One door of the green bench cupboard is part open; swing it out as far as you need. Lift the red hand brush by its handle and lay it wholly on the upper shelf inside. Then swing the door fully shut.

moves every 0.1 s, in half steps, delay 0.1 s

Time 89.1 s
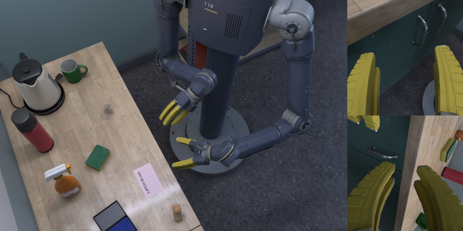C562 R490833421435563457446422468036e490842509 L500854394418552521516486598091e626829419

hold
hold
hold
hold
hold
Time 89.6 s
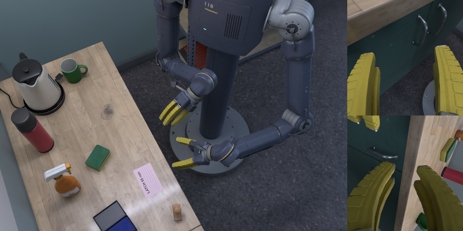C562 R490833421435563457446422468036e490842509 L500855394418552521516486598091e626829419

done
